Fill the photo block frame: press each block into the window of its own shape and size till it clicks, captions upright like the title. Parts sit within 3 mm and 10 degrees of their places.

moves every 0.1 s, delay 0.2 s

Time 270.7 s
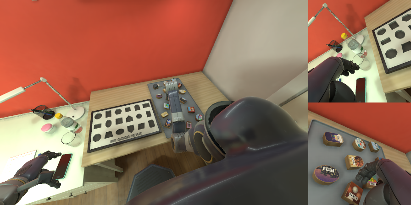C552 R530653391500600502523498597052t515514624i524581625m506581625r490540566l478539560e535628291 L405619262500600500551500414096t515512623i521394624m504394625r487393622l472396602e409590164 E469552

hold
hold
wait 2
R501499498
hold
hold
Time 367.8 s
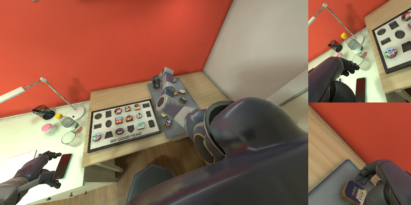C552 R506659425499600502451498587046t515516624i523577625m506577625r490540566l479539560e519601326 L405620262500600500551500414096t515512623i521394624m504394625r487393622l472396602e409591164 E469552

Rt500504500i500495500m500495500
Rt500504500i500495500m500495500
R501497499t499500500i500495500m500495500
R501488499t501516497i500493499m500494498r500500499l500500499
R500480498t503532490i499487496m500488495r500500497l501500497
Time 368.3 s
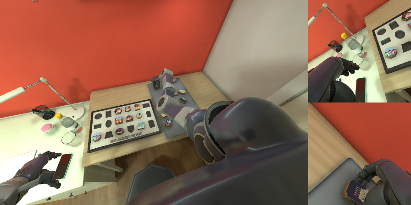C552 R506660425499600502451497587036t515520625i523571626m506571625r490540566l479539560e519601326 L405620262500600500551500414096t515512623i521394624m504394625r487393622l472396602e409591164 E469552

R499477493500503500500t505545481i498481493m499482491
R499480485500508500500t504542482r500500497l501501497e482510484
R497486471499516500500t504542482i497477492m499479491r500500497l501500497
R496491458498523500500l500500498
R495495448498528501500r500500497l500500498
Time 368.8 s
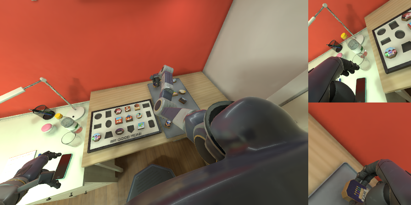C552 R506651422499600503456497590032t516523624i524570625m505570625r490540563l479539557e514603322 L405620261500600500551500414096t515512623i521394624m504394625r487393622l472396602e409591163 E469552

R495498442498532501500
R495500440498534501500r500501497l500501498
R495500440498534501500
R495500440498534501500
R495501440499534501500r499501498l500501499e504510459
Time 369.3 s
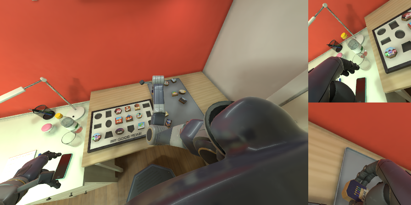C552 R503648394497600501509499600031t515523624i524569625m505570625r490541559l479540553e506619293 L405619262500600500551500414096t515512623i521394624m504394625r487393622l472396602e409591164 E469552

R495501440499534501500
R495501440498534501500
R495501440498534501500
R495502440499533501500
R496505446499530501500e501499480
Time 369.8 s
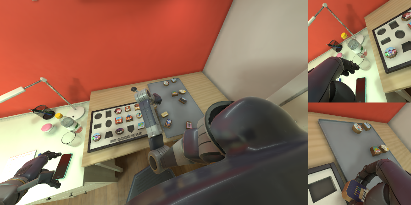C552 R500648365495600503562500578031t515523624i524569625m505570625r490542556l478541552e510625271 L405619262500600500551500414096t515512623i521394624m504394625r487393622l472396602e409591164 E469552

R497508455499525501500e493495479
R497509469498517501500e489493480
R499509481498510500500e490493486
R500506491499505500500e494495493
hold
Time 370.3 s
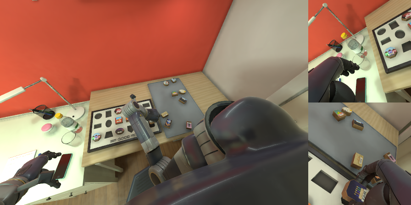C552 R497651336495600506594503533031t515523624i524569625m505570625r490542556l478541552e511624259 L405619262500600500551500414096t515512623i521394624m504394625r487393622l472396602e409591164 E469552

R501500499499500500500
hold
R501501500t504539484i497479493m500480492r500501499l500501499
R502506501501501501500t503532489i498482495m500484495e497498496
R502511501501502501500t502527492i498485496m500486496e496497493
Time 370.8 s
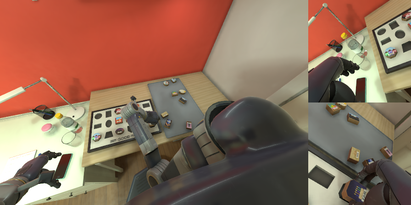C552 R497652333495600505596503528031t515523624i524569625m505570625r490542556l478541552e509623257 L405620262500600500551500414096t515512623i521394624m504394625r487393622l472396602e409591164 E469552

R502510501t502524493i499487496m500488496r500501500e498498495
R502506500t502521494i498488497m500489496
R503504499t502520495
R504502498t501519496i499490498m500491497
R503501498499500498500t500518496
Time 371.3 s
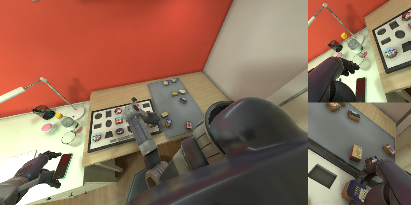C552 R497657334494600506596504527032t516522624i524569625m506570625r490543556l478542551e509622255 L405620262500600500551500414096t515512623i521394624m504394625r487393622l472396602e409591164 E469552

R502502499498500496500t500518496m500493498
R501503500498500495500t500517496i499491498
R500503500498500496500
R500501500498500498500
R501501499499500499500
